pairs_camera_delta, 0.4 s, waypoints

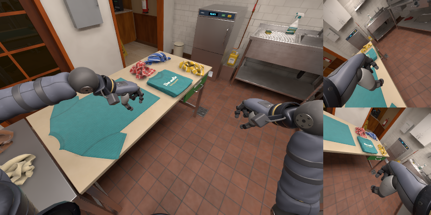R 291 49 486, -2 57 82, -11 -82 57, 16, tips 15 25 124, 15 69 125, 7 44 74, -10 40 66, -21 39 60. L -108 -13 548, 12 61 78, -69 62 -38, 20, tips 15 -22 124, 15 -72 126, 6 -43 74, -10 -40 66, -21 -39 59. Base. Head 14 45. Camera 695, 0 -71 -71

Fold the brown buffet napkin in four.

R: position x=+0 y=+0 z=+0 grip=-1 thumb thumb_x=+0 thumb_y=+0 thumb_z=+0 index index_x=+0 index_y=+0 index_z=+0 middle middle_x=+0 middle_y=+0 middle_z=+0 ring ring_x=+0 ring_y=+0 ring_z=+0 little little_x=+0 little_y=+0 little_z=+0 | L: position x=-1 y=+0 z=+0 grip=-1 thumb thumb_x=+0 thumb_y=+0 thumb_z=+0 index index_x=+0 index_y=+0 index_z=+0 middle middle_x=+0 middle_y=+0 middle_z=+0 ring ring_x=+0 ring_y=+0 ring_z=+0 little little_x=+0 little_y=+0 little_z=+0 | base forward=+26 left=+3 turn_left=+13.0
